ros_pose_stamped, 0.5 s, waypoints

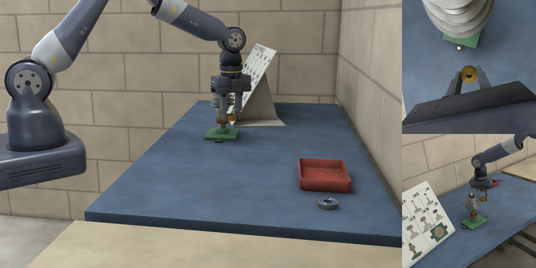R 577 -181 94, 0 0 -100, 98 -21 0, 34. Base. Camera -176 -1168 382, 53 81 -27, 84 -55 -1
pose: {position: {x: 0.5767, y: -0.1809, z: 0.0943}, orientation: {x: 0.778, y: 0.628, z: 0.001, w: 0.001}}
gripper: {position: 0.0343}
base: {forward: 0.0000, left: 0.0000, turn_left: 0.000}

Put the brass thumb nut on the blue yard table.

pose: {position: {x: 0.5700, y: -0.1987, z: 0.0233}, orientation: {x: 0.845, y: 0.534, z: 0.003, w: 0.005}}
gripper: {position: 0.0001}
base: {forward: -0.0001, left: -0.0002, turn_left: 0.000}
